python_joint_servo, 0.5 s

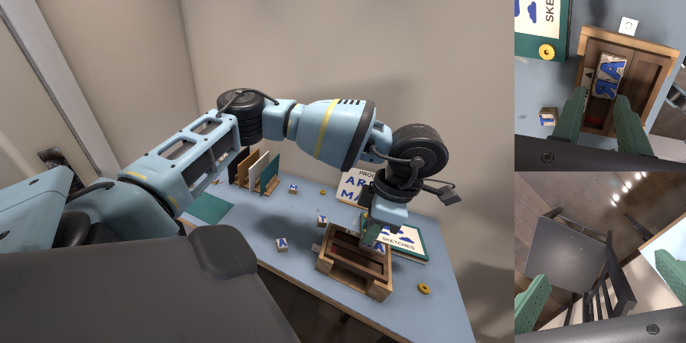R joints 158 43 -89 109 -53 106 -108, 388 -191 324, 0 0 -100, 0 100 0, 110. L joints 132 34 -99 98 -80 87 1, 524 158 107, 1 0 -100, -88 -48 -1, 30. Torso joints 374. Base. Head 57 35. Camera 173 74 454, 44 69 -57, 84 -54 0
right.servo_j([2.766, 0.757, -1.549, 1.907, -0.922, 1.846, -1.891])
right.gripper.move(0.110)
left.servo_j([2.310, 0.602, -1.728, 1.712, -1.398, 1.518, 0.019])
left.gripper.move(0.030)
torso.move(0.374)
base.move(0.000, 0.000, 0.000)
head.move(1.002, 0.608)

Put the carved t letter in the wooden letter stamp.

right.servo_j([2.763, 0.757, -1.550, 1.908, -0.924, 1.844, -1.891])
left.servo_j([2.314, 0.781, -1.762, 1.713, -1.419, 1.520, -0.012])
torso.move(0.375)
head.move(1.000, 0.608)
